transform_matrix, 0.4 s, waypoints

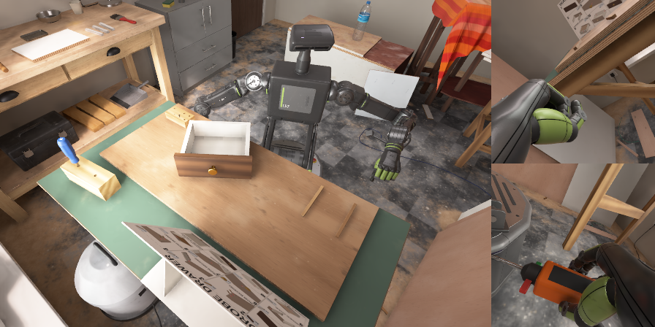R 209 -339 267, 4 33 -94, 70 66 26, 36, tips 14 21 124, 24 72 126, 6 72 125, -10 43 56, -22 42 51. L 499 359 766, 49 -12 -86, -83 23 -51, 0, tips 35 -65 102, 21 -42 64, 5 -40 64, -10 -37 59, -22 -38 54. Base. Camera 1245 -4 1594, -65 -14 -74, -22 97 1
right matrix: -0.709 0.704 0.043 0.209 0.676 0.661 0.327 -0.339 0.202 0.261 -0.944 0.267; gripper: 0.036; thumb: 0.014 0.021 0.124; index: 0.024 0.072 0.126; middle: 0.006 0.072 0.125; ring: -0.010 0.043 0.056; little: -0.022 0.042 0.051
left matrix: -0.259 -0.830 0.493 0.499 -0.966 0.228 -0.124 0.359 -0.009 -0.508 -0.861 0.766; gripper: 0.000; thumb: 0.035 -0.065 0.102; index: 0.021 -0.042 0.064; middle: 0.005 -0.040 0.064; ring: -0.010 -0.037 0.059; little: -0.022 -0.038 0.054
base: 0.000 0.000 0.000

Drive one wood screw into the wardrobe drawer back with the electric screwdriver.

right matrix: -0.708 0.705 0.044 0.209 0.676 0.658 0.333 -0.338 0.206 0.265 -0.942 0.269; gripper: 0.020; thumb: 0.019 0.066 0.104; index: 0.021 0.048 0.119; middle: 0.005 0.049 0.116; ring: -0.010 0.042 0.057; little: -0.021 0.042 0.051
left matrix: -0.259 -0.831 0.492 0.499 -0.966 0.228 -0.124 0.359 -0.009 -0.507 -0.862 0.766; thumb: 0.034 -0.065 0.102; middle: 0.005 -0.040 0.063
